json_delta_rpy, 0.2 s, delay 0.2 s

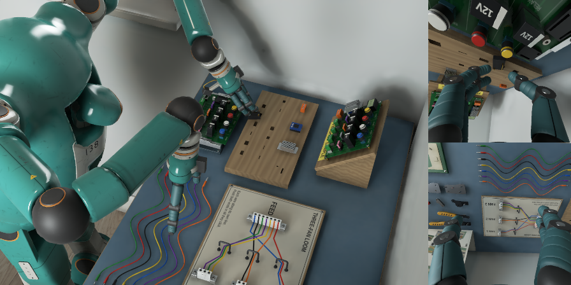R 401 -179 262, 0 0 -100, 0 100 0, 126, tips 0 -75 146, 12 74 147, -12 74 147. L 438 412 62, 55 17 -81, -35 94 -4, 29, tips 0 24 146, 12 -22 147, -12 -23 147. Base. Camera 654 -1151 1357, -14 72 -68, 97 24 5

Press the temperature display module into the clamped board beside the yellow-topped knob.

{"left": {"position": {"x": 0.5, "y": -0.5, "z": -2.7}, "rotation": {"roll": -1.9, "pitch": -1.9, "yaw": 2.6}}}
